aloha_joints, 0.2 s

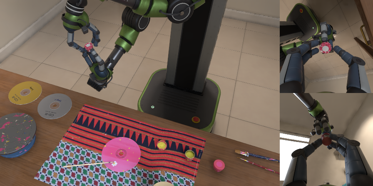R joints 22 4 53 145 -109 -105, 437 -319 92, 10 -17 98, -41 -90 -12, 15, tips 0 -17 144, 12 16 146, -12 14 146. L joints -57 49 66 -8 -89 -165, 442 -325 118, -16 15 -97, 75 -63 -22, 38, tips 0 28 145, 12 -28 146, -12 -27 146. Torso joints 465. Camera 1110 140 702, -64 -24 -73, -36 93 1
[-1.000, 0.862, 1.150, -0.148, -1.557, -2.877, 0.30, 0.000, 0.028, 0.145, 0.012, -0.028, 0.146, -0.012, -0.027, 0.146, 0.382, 0.069, 0.920, 2.529, -1.908, -1.835, 0.12, 0.000, -0.017, 0.144, 0.012, 0.016, 0.146, -0.012, 0.014, 0.146, 0.465]

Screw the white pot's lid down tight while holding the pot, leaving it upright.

[-1.000, 0.861, 1.151, -0.150, -1.558, -2.873, 0.31, 0.000, 0.027, 0.145, 0.012, -0.027, 0.147, -0.012, -0.027, 0.146, 0.382, 0.069, 0.921, 2.528, -1.907, -1.834, 0.00, 0.000, -0.001, 0.137, 0.012, 0.002, 0.141, -0.012, 0.001, 0.141, 0.465]
